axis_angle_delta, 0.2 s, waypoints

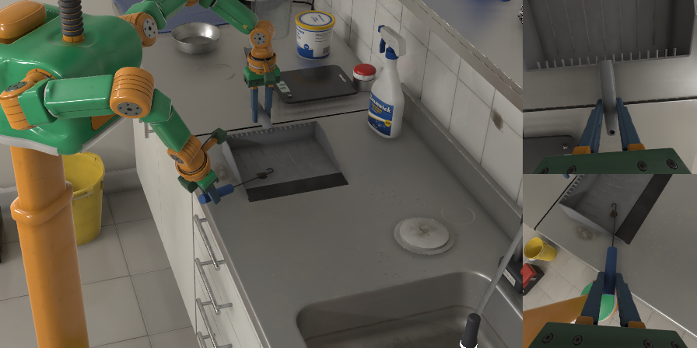R 300 103 50, -5 53 -85, 93 -28 -23, 20. L 237 467 41, 0 1 -100, -70 -71 -1, 22. Camera 1076 -1223 1171, -36 74 -57, 89 45 2

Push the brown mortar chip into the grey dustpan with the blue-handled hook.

right position: 0.5 -0.1 0.7; rotation: 0.89 -0.46 0.00 2.2; gripper: 0.0
left position: 0.0 0.0 0.0; rotation: 0.66 -0.75 0.08 0.4; gripper: 1.9
